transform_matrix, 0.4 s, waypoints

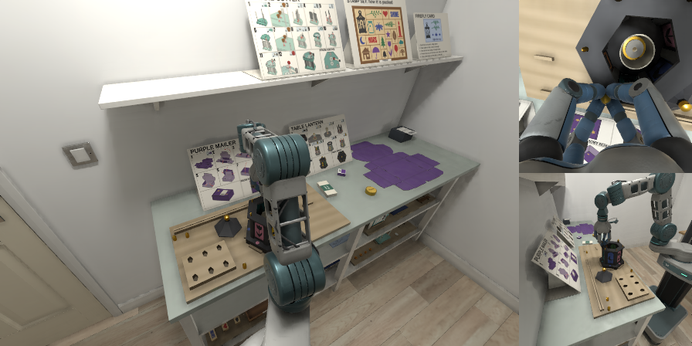R 491 -337 186, -7 -18 -98, 77 61 -17, 10, tips 0 -14 157, 14 0 157, 0 15 157, -15 0 157. Base. Camera 8 107 753, 63 -52 -58, -64 -77 0
matrix: -0.630 0.773 -0.072 0.491 0.771 0.612 -0.177 -0.337 -0.093 -0.167 -0.981 0.186; gripper: 0.010; thumb: 0.000 -0.014 0.157; index: 0.014 0.000 0.157; middle: 0.000 0.015 0.157; ring: -0.015 0.000 0.157
base: 0.000 0.000 0.000

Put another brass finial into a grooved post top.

matrix: -0.634 0.771 -0.068 0.491 0.768 0.615 -0.179 -0.337 -0.096 -0.165 -0.982 0.182; gripper: 0.000; thumb: 0.000 -0.010 0.155; index: 0.008 0.000 0.154; middle: 0.000 0.009 0.154; ring: -0.009 0.000 0.154
